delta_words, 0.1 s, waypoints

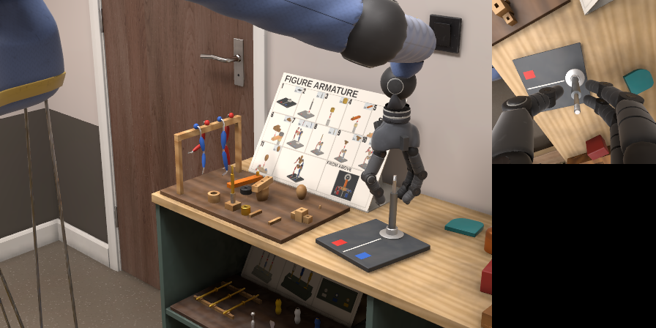R 327 708 1670, 1 100 0, 95 -1 30, 37, tips 0 -30 177, 15 29 178, -15 29 178. Base. Camera 825, 0 35 94, 100 1 0

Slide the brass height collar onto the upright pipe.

R near 1 tipaway 0 close 1t500500500i500499500m500500500 B500500500
